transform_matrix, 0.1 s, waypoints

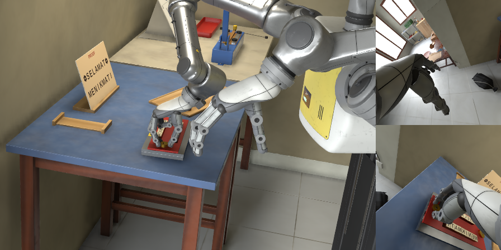R 467 -225 41, 0 0 -100, 94 -34 0, 16, tips 16 35 134, 26 67 136, 7 66 135, -11 43 65. L 445 400 333, 0 0 -100, -100 0 0, 104, tips 9 10 133, 25 -112 135, 6 -113 135, -11 -113 131. Base. Camera 723 1406 815, -18 -90 -40, -98 15 9
right matrix: 0.344 0.939 -0.004 0.467 0.939 -0.344 0.000 -0.225 -0.002 -0.004 -1.000 0.041; gripper: 0.016; thumb: 0.016 0.035 0.134; index: 0.026 0.067 0.136; middle: 0.007 0.066 0.135; ring: -0.011 0.043 0.065
left matrix: 0.001 -1.000 -0.002 0.445 -1.000 -0.001 0.000 0.400 0.000 0.002 -1.000 0.333; gripper: 0.104; thumb: 0.009 0.010 0.133; index: 0.025 -0.112 0.135; middle: 0.006 -0.113 0.135; ring: -0.011 -0.113 0.131
base: 0.000 0.000 0.000

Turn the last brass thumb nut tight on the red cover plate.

right matrix: 0.645 0.764 -0.005 0.466 0.764 -0.645 0.001 -0.224 -0.002 -0.004 -1.000 0.042; gripper: 0.002; thumb: 0.017 0.051 0.129; index: 0.025 0.058 0.133; middle: 0.007 0.058 0.132; ring: -0.011 0.044 0.062
left matrix: 0.001 -1.000 -0.002 0.446 -1.000 -0.001 0.000 0.400 0.000 0.002 -1.000 0.333
base: 0.000 0.000 -0.001
